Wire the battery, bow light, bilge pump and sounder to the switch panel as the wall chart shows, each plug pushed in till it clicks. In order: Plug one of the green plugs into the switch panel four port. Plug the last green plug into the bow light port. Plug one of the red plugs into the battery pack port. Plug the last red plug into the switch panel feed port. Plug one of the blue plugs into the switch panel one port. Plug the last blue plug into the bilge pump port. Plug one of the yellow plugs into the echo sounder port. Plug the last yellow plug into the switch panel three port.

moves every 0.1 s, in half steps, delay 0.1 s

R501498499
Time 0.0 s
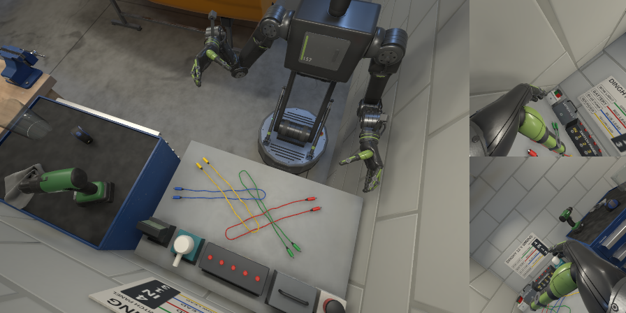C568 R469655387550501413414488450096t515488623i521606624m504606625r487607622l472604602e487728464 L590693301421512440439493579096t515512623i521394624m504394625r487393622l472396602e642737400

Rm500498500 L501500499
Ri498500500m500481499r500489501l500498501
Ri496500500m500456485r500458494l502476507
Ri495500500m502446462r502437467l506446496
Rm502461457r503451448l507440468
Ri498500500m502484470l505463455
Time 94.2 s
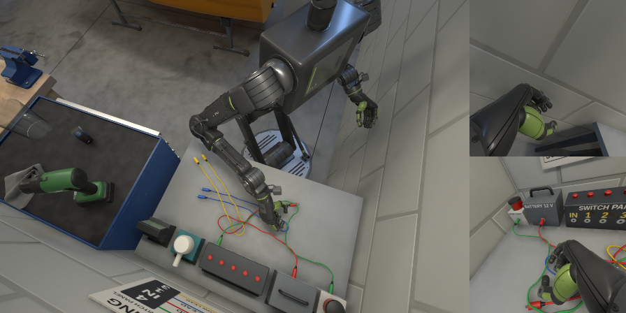C568 R534727273574567495474521406015t517526607i517568607m506543574r490540566l478538559e455691355 L626723369487544411402481504027t515474624i521432626m504432626r488432622l472429609e571683478

R500506530484470509500
R502506531484470509500
R500504533484470509500
R500504530484472509500
R500504524487474509500
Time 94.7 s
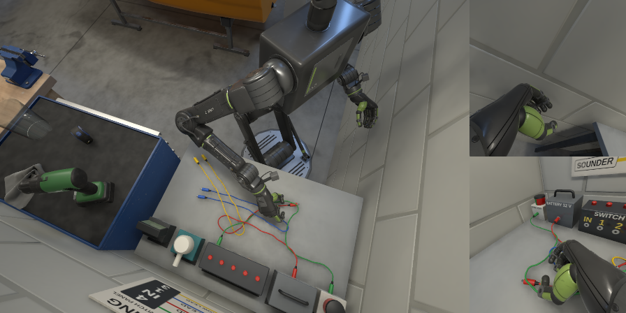C568 R533729282568573504501505400015t517526607i517568607m506543574r490540566l478538559e445679354 L626723369487544411402481504027t515474624i521432626m504432626r488432622l472429609e571683478

R501502518491482508500
R502502509497492503500
hold
hold
R501498499
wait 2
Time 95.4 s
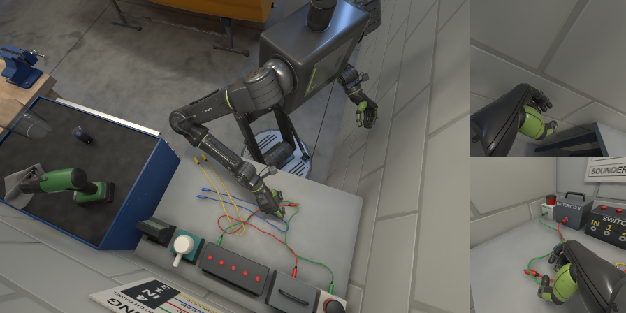C568 R533729285564576508512500401015t517526607i517568607m506543574r490540566l478538559e441674351 L626723369487544411402481504027t515474624i521432626m504432626r488432622l472429609e571683478

R503498497
hold
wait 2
R525502501498502507500t500502499i500499500
R552504503498502515500t500506498i500495498m500500498r500500498l501501499
R576504506498502521500t500503499i500498499m499500500r500501500l500501500
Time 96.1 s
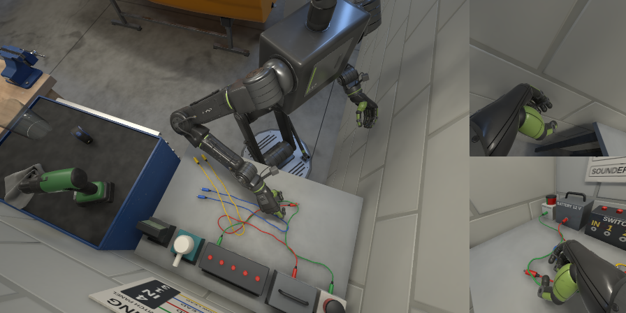C568 R535730285563578507511500401014t517526606i517568607m506543574r490540566l478538559e443677352 L626723369487544411402481504027t515474624i521432626m504432626r488432622l472429609e571683478

R593506507498502527500t501506498i501495498m500500498r500501498l500501499
R597508505498502527500t500499501i500500501m500500501r500500501l500500501e603592470
R592512505496502525500t500502500i500496500m500500499r500500499l501500499e605576469
R561532504498502518500t499496502i499503502m500500502r500500501l500500501
R525548501500502511500t500497501r500500501l500500501
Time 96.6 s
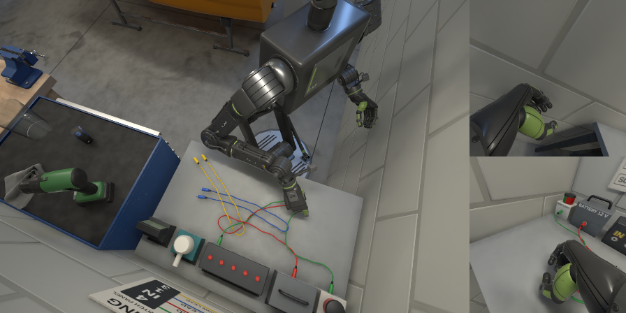C568 R557733287544590503509499400007t518531605i518564607m506543573r490540565l479539559e468701347 L626723369487545411402481504027t515474624i521432626m504432626r488432622l472429609e571683478

R489540500
R468518497
R459506497
R459502494
R462500494
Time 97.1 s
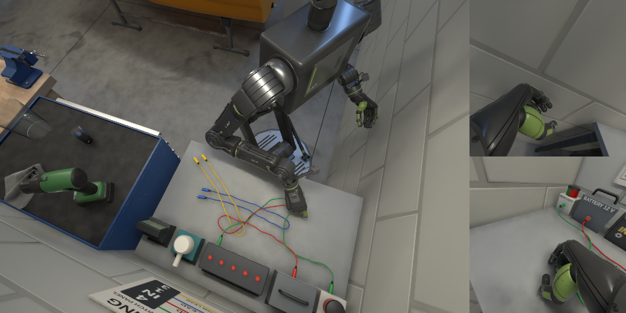C568 R555741286539592503508499400012t517528606i517566608m506543574r490540566l479539560e468701349 L626723369487544411402481504027t515474624i521432626m504432626r488432622l472429609e571683478

R462500494
R462500494
R466500496
R479500498e478482496
Re490492495
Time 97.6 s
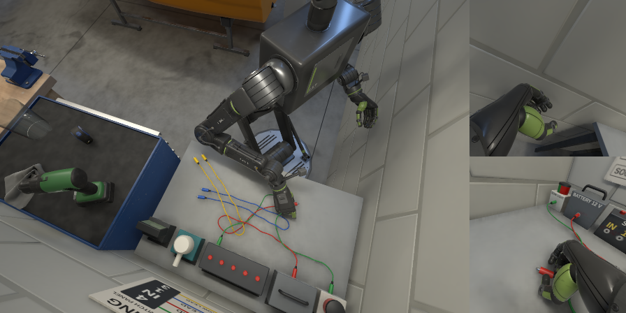C568 R544741285539592503509499400012t517528606i517566608m506543574r490540566l479539560e459695350 L626723369487544411402481504027t515474624i521432626m504432626r488432622l472429609e571683478

hold
R504500499
hold
R506508503
R510514505500498500500
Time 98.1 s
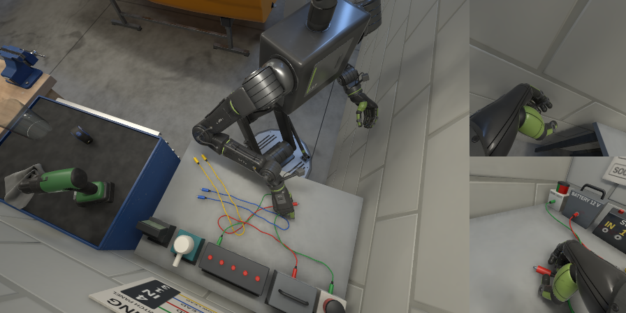C568 R543741285539592503509499400012t517528606i517566608m506543574r490540566l479539560e458694350 L626723369487544411402481504027t515474624i521432626m504432626r488432622l472429609e571683478

hold
hold
R501506501t500499501
hold
Rt500504501i501495500
hold
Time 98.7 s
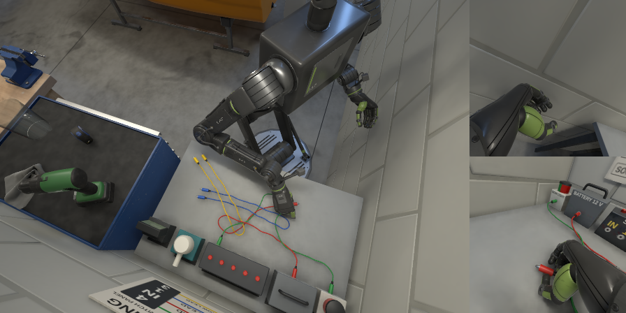C568 R544742286540592503509499400011t518529606i517566608m506543574r490540566l479539560e458694350 L626723369487544411402481504027t515474624i521432626m504432626r488432622l472429609e571683478

Ri501495500
R501504499i500495500
Rt499502500i500495500
R501502499t499502500i500495500
Rt500502499i501497499
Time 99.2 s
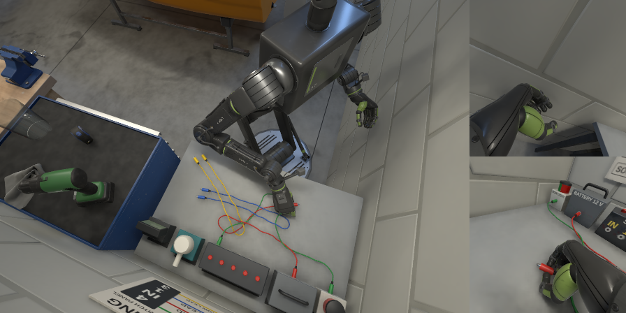C568 R545742286540592503509499400004t518532606i518559608m506543574r490540566l479539560e458695350 L626723369487544411402481504027t515474624i521432626m504432626r488432622l472429609e571683478

Rt501511495i502490494m500500497r500500498l500500498
Rt502518490i504483489r500500497l501500497
Rt502518491m500500497r500500497
Rt501513494i502488493m500500497r500500497l501501497
Rt501508497i502492496m500500497r500500497
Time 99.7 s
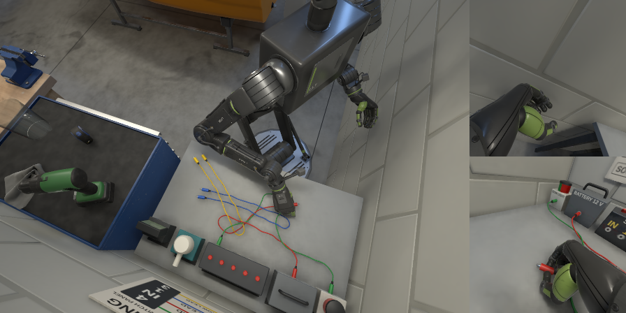C568 R544743286539592503509499400001t518534605i519557607m506543571r490540563l479539557e458695350 L626723369487544411402481504027t515474624i521432626m504432626r488432622l472429609e571683478

Rt501511495i501488494m500500497r500500497l500500498
Rt502514493i499487492m500500497r500500497l500500498
R501500499t502516492i502484491m500500497l500500498
R511486500t502518490i504483489m500500497r500501497l500501498
R524468500500502500500t502519489i504481488m500500497l500501498
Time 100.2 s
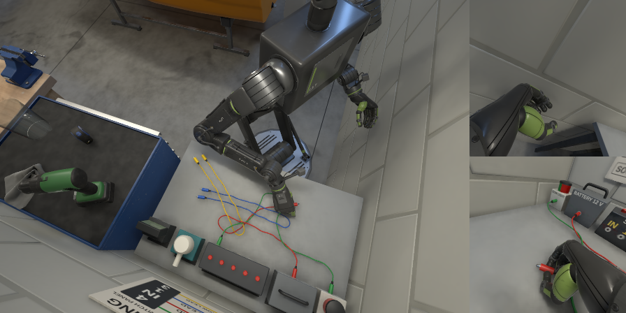C568 R545742286539592503509499400001t517534606i518557608m506543566r490540559l479540553e458695350 L626723369487544411402481504027t515474624i521432626m504432626r488432622l472429609e571683478

R521458494503510494500t502517491i503484490m500501498
R510458488506520486500t502512494i503488493m500501498r500501498l500501498
R495468483508526482500t502509496i502490495
R484478480508528482500i502490495m500501499r499501499
R481486479508530482500r499502500
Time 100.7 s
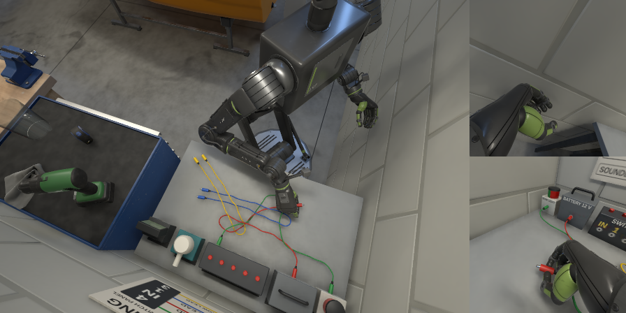C568 R547732283549587500494504400001t517534606i519557608m506544562r490542556l478542550e463698352 L626723369487544411402481504027t515474624i521432626m504432626r488432622l472429609e571683478

R480488478508530482500
R478490476509530483500e510506523
R480492478509530483500e513506520
R480492478509530483500e519510523
R478492479509532483500e523512522
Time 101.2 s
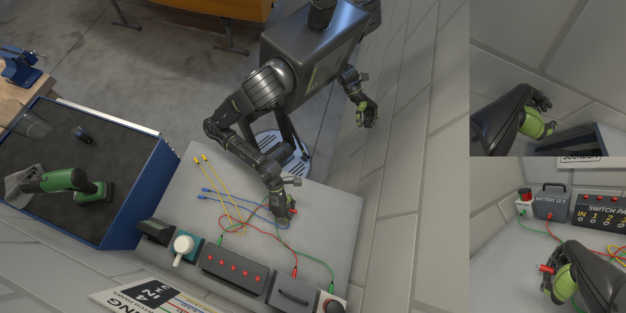C568 R541729277562578491467516407002t517534606i518557608m506545562r490544556l478542550e466700359 L626723369487544411402481504027t515474624i521432626m504432626r488432622l472429609e571682478

R481494479508532485500
R481494479509532486500
R480496478510532488500
R482496478509530486500e520510501
R482498478509530486500e506506489
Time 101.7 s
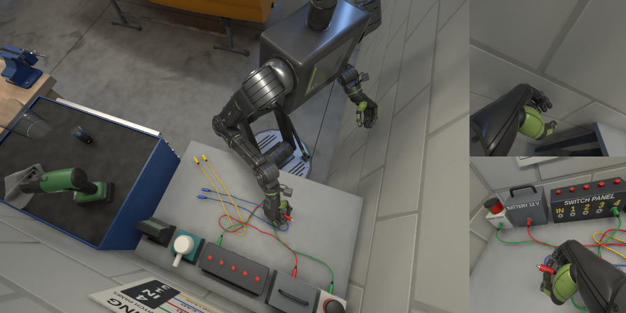C568 R535728271568570478444530422002t517534606i518557608m506545562r490544556l478542550e474704363 L626723369487544411402481504027t515474624i521432626m504432626r488432622l472429609e571683478

R480498478510532488500e513508488
R482500478512532489500e518510487
R484500480512532489500e511506482
R485500478512532489500e515510481
R485502478512532489500e516510479
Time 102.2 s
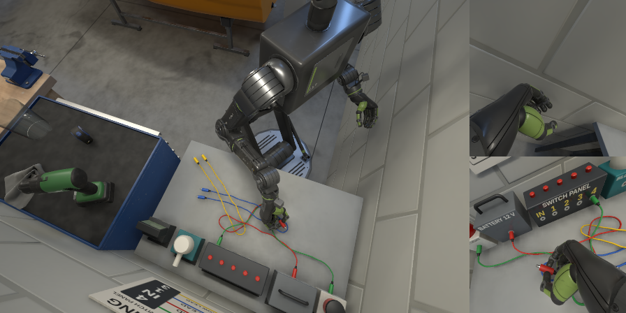C568 R530727265568564464429544446002t517534606i518557608m506545562r490544556l478542550e477706360 L626723369487544411402481504027t515474624i521432626m504432626r488432622l472429609e571682478

R484502477510532491500e511508474
R484502477512532492500e515508472
R485504478513532491500e531512474
R487506477514532492500e538514476
R487506477514532492500e528510469
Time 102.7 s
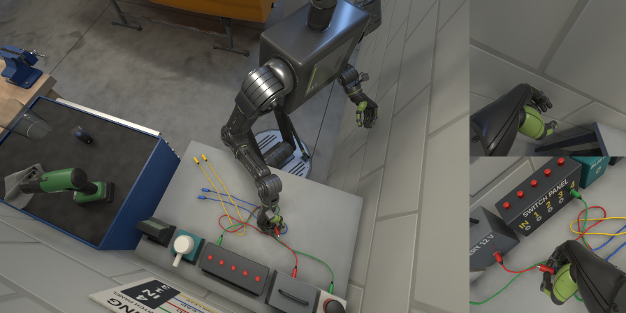C568 R525728258561563451421557475002t517534606i518557608m506545562r490544556l478542550e483709353 L626723369487544411402481504027t515474624i521432626m504432626r488432622l472429609e571682478

R488506478513532493500e511504462
R487506477513532493500e514504462
R487506477514532492500e530506464
R488508478516532494500
R488508478514530495500
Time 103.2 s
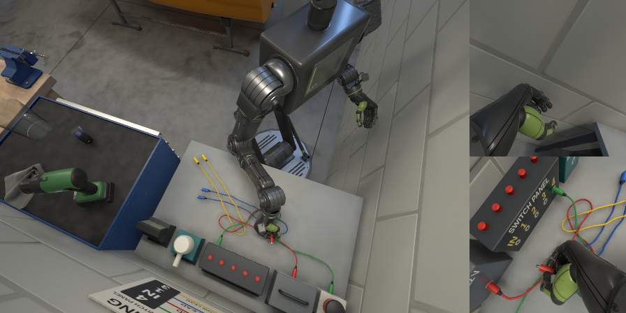C568 R520731252549566443424564508002t517534606i518557608m506545562r490544556l478542550e490710344 L626723369487544411402481504027t515474624i521432626m504432626r488432622l472429609e571682478

R491508481512524495500
R494506484510518496500
R496502490504512499500
hold
hold
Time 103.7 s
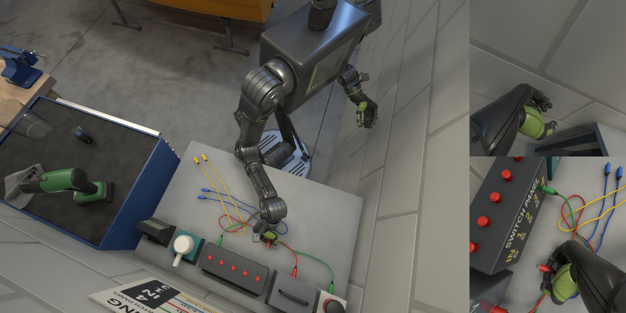C568 R518732248541569440429565527002t517534606i518557608m506545562r490544556l478542550e497711337 L626723369487544411402481504027t515474624i521432626m504432626r488432622l472429609e571682478

hold
hold
R495502486503502500500
R490504471503504500500
R485504463503504500500
R482506460501504499500e496490466
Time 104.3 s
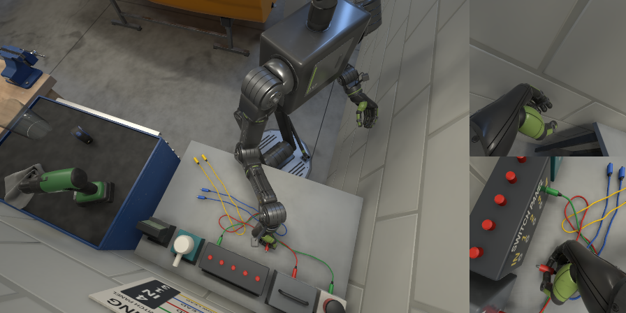C568 R516733244540570440429565529002t517534606i518557608m506545562r490544556l478542550e497711334 L626723369487544411402481504027t515474624i521432626m504432626r488432622l472429609e571682478

R486502464501504499500e494492470
R490500474
R494498481
R498498489
R499496493
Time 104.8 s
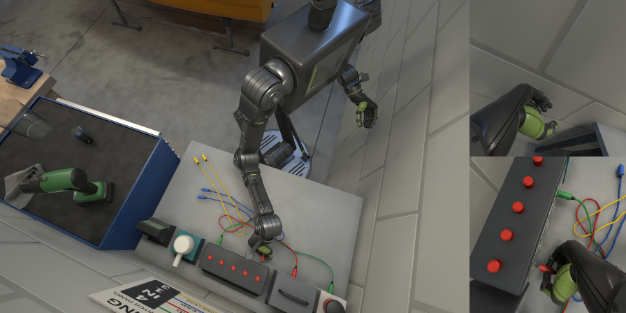C568 R512734236539570440430565531002t517534606i518557608m506545562r490544556l478542550e497709327 L626723369487544411402481504027t515474624i521432626m504432626r488432622l472429609e571683478

R497496494
R497496494
R499496493t502511495i502489494l500500501
R499498493t502513494i503487493m500500501
Rt502515492i503486491
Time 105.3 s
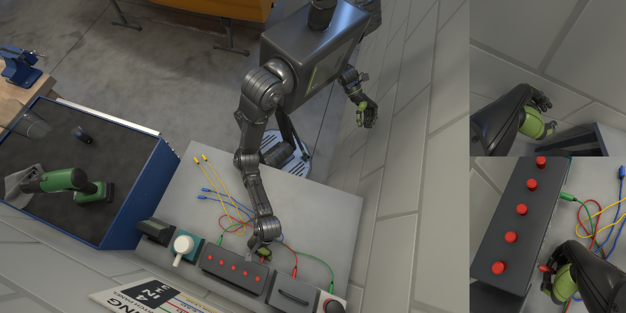C568 R512734235539571441430565531002t517534606i518557608m506545562r490544556l478542551e497708325 L626723369487544411402481504027t515474624i521432626m504432626r488432622l472429609e571683478

Rt503517491i504484490
Rt504518489i504482488
Rt504520488i504481487
hold
hold
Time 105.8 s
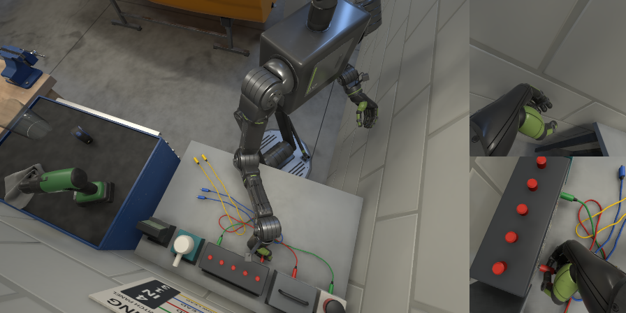C568 R512734235539571441430565531001t516535606i519557608m506545563r490544556l478542551e497708325 L626723369487544411402481504027t515474624i521432626m504432626r488432622l472429609e571683478

R499496490
R498496483
R497496479
R495496477
R496496481
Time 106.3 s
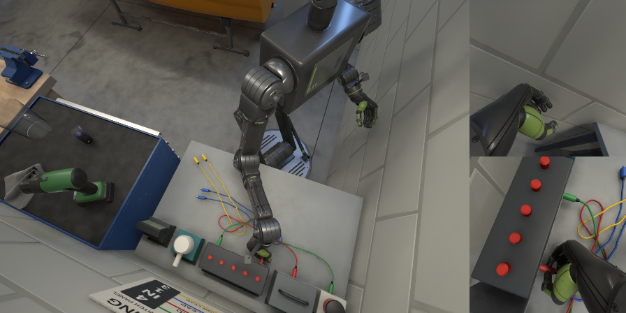C568 R511734233539571441430564532001t516535606i519557608m506545563r490544556l478542551e497708324 L626723369487544411402481504027t515474624i521432626m504432626r488432622l472429609e571683478

R496496484
hold
hold
R499496490
R502496496
R504498502
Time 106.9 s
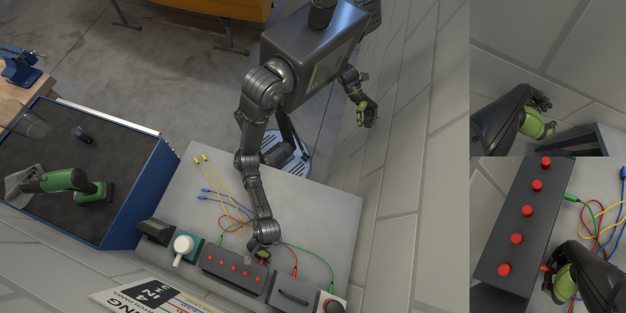C568 R511734233538571441430564532001t515535606i519557608m506545563r490544556l478542551e497708323 L626723369487544411402481504027t515474624i521432626m504432626r488432622l472429609e571683478

R505498506
R505498506
R504498504
hold
hold
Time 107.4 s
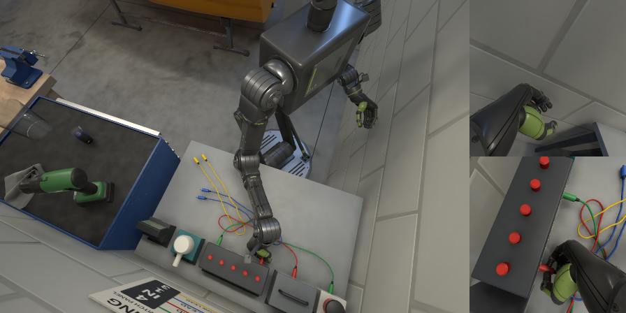C568 R511734234539570440430565531001t517535606i519557608m506545563r490544556l478542551e497708325 L626723369487545411402481504027t515474624i521432626m504432626r488432622l472429609e571683478

Rt503518490i504483489r500499500
Rt501508496i501494495m500499505r500498503l501498502
Rt500496501i499507499m500498508r500497507l501499505
Rt500492501i499511500m500499506r500498508l501498505
Rt500492500i499511500
Rt500494500i499506500m500500504r500499503l500500502
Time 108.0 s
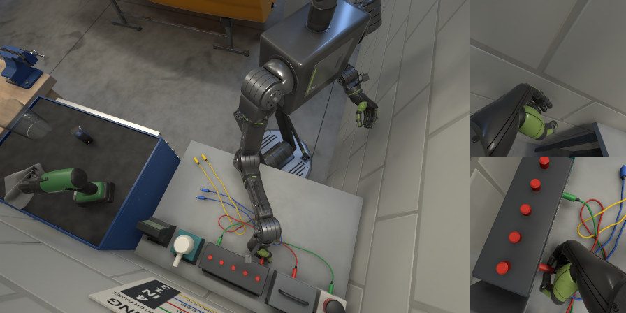C568 R512734234539570440430565531007t517531607i518563607m506543570r490540563l478540555e497708325 L626723369487545411402481504027t515474624i521432626m504432626r488432622l472429609e571683478

Rm500500504r500500502l500500502
Rt500499500i500499500
R496492504l500500502
R487478512l501500501
R485464522500492500500l501500501
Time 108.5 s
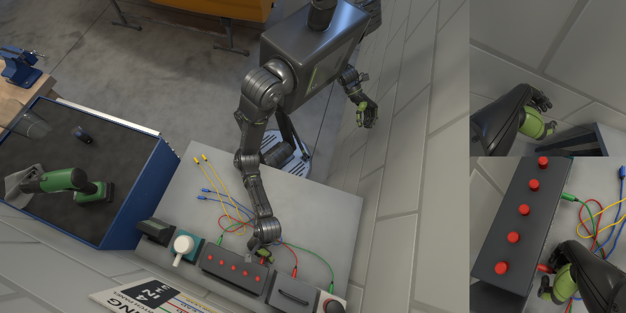C568 R511733235539570440430565531015t517525607i517568607m506544574r490540566l478539558e497708325 L626723369487545411402481504027t515474624i521432626m504432626r488432622l472429609e571683478

R490454534500482500500e468498513
R495450542500476500500e462496518
R502452547500472500500
R508458544500470500500
R511466541500470500500
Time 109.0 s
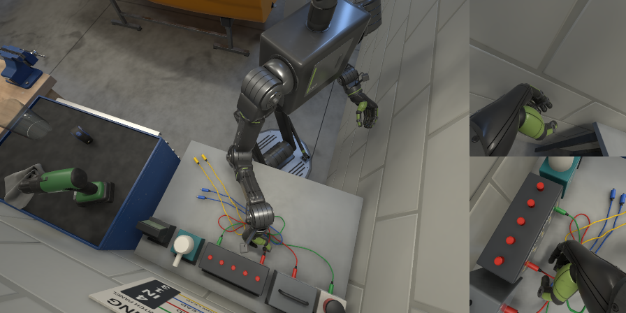C568 R509721245548570447426565519015t517525607i517568607m506544574r490540566l479539559e489708329 L626723369487544411402481504027t515474624i521432626m504432626r488432622l472429609e571682478

R513474534500474500500
R510480526500480500500
R508486514501488499500
R504494504
R501498499501498501500
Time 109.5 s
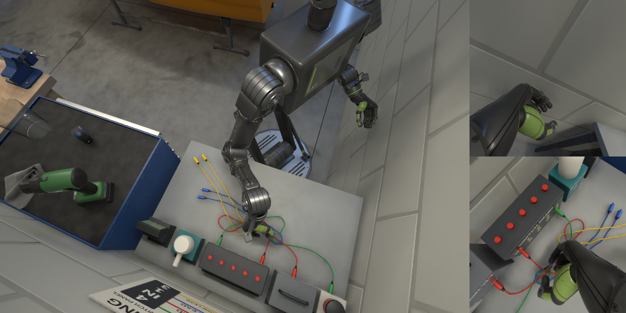C568 R512715254558570459424565503015t517525607i517568607m506544574r490540566l479539559e485707333 L626723369487544411402481504027t515474624i521432626m504432626r488432622l472429609e571682478

R501500499
hold
Lt500501500i500498500m500501499
Lt500509502i499489502m500508494r500505498l500501500
Lt500522502i497476502m501519478r501519485l503514495
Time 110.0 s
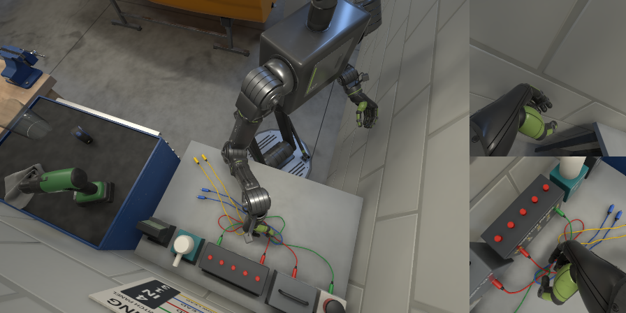C568 R512715254558571460423564503015t517525607i517568607m506544574r490540566l479539559e485707332 L626723369487544411402481504028t515475624i521431626m504433625r488432622l472429609e571682478

Lt500530500i495470499m502520463r502529464l507529479
Lt500528497i495475496m501512462r502520455l506529461
Li498487496m501505474r501507464l503513461
Li499495498m500501489r500499483l500502477
Lm500501495r500499494l500500492
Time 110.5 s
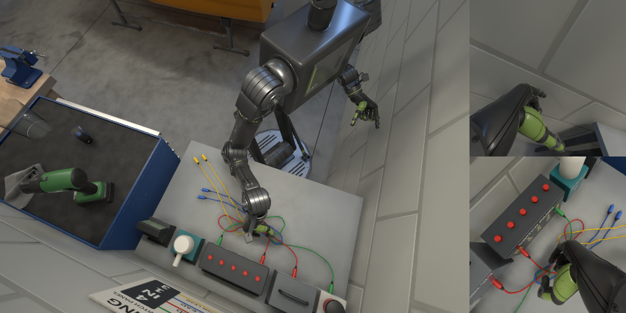C568 R512715254558571460424564503015t517525607i517568607m506544574r490540566l479539559e485707332 L626723369487544411402481504070t515510624i516396624m506456577r490460570l479461566e571682478

Ll501500498
Lr500500498l501500498
R510500499496496501500
R517504498489488502500 Ll500500498
R527508497483482502500 Ll500500498
R535510497479478503500
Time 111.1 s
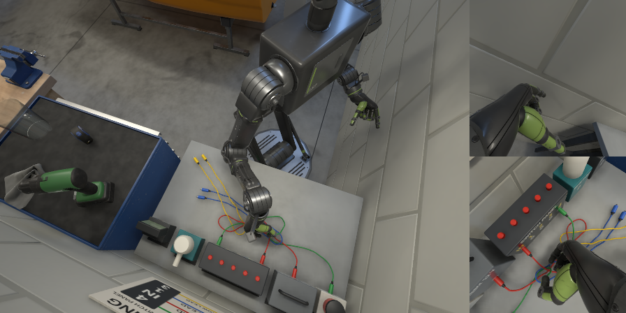C568 R514715253559570459423564497015t517525607i517568607m506544574r490540566l479539559e484707334 L626723369487544411402481504071t515512623i515395624m506457574r490460566l479461561e571682478

R540510499477474505500
R541510503476474506500e482498533
R542508507476474503500
R544506509476472503500
R545506513477472502500
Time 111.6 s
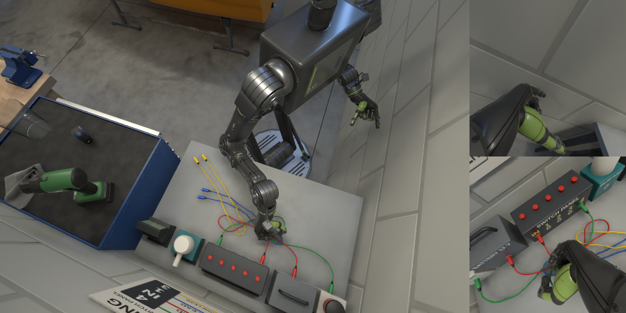C568 R525718254566563460425556466015t517525607i517568607m506544574r490540566l479539559e481707343 L626723369487544411402481504071t515512623i515395624m506457574r490460566l479461560e571682478

R547506519477474502500
R547502525476474500500
R547498527476472498500
R548496532476472498500e479490536
R548494534476474498500e479488533
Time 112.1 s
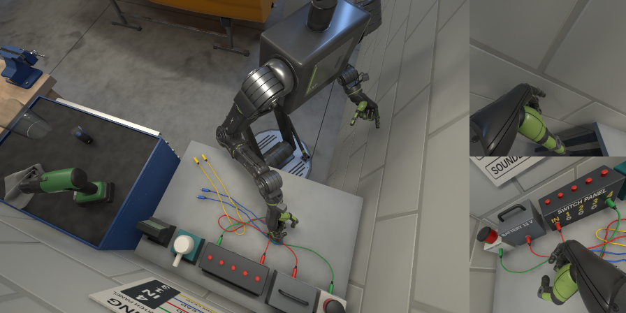C568 R538719260575556465438544436015t517525607i517568607m506544574r490540566l479539559e478706353 L626723369487544411402481504071t515512623i515395624m506457574r490460566l479461560e571682478

R549494539478472496500
R549490542478474496500
R549486547476474495500
R547482551475474493500
R545480554476476492500
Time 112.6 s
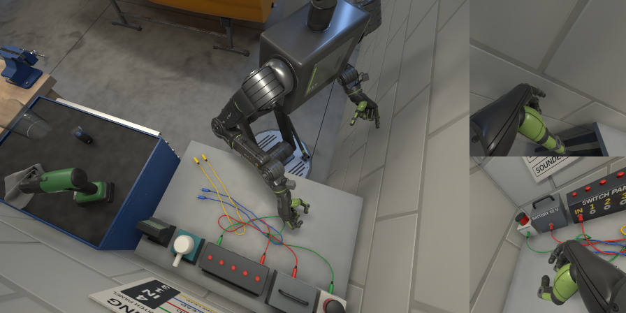C568 R551716272585546474458528414015t517525607i517568607m506544574r490540566l479539559e473703363 L626723369487544411402481504071t515512623i515395624m506457574r490460566l479461560e571683478

R543476558475476491500
R539472560475476488500
R536470559476478489500
R529474549481484491500
R523480536486488491500
